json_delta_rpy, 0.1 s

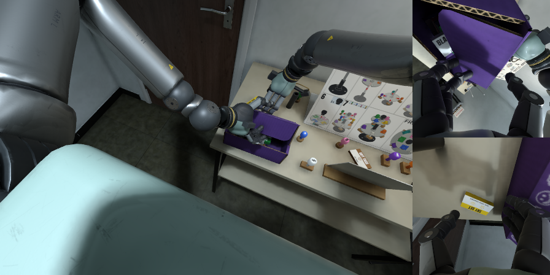R 683 24 86, 5 27 -96, -99 -8 -7, 83, tips 0 -51 145, 23 52 146, 0 50 147, -23 50 146. L 507 14 170, 62 -58 -53, 66 1 75, 62, tips 0 56 145, 23 -48 146, 0 -23 147, -23 -48 147. Base. Head 25 60. Camera 116 29 665, 45 21 -87, 42 -91 0

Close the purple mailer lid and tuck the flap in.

{"left": {"position": {"x": 0.4, "y": -1.2, "z": -0.7}, "rotation": {"roll": 1.9, "pitch": 3.3, "yaw": 1.1}, "grip": 0.48, "index": {"index_x": 0.0, "index_y": 2.4, "index_z": 2.1}}}
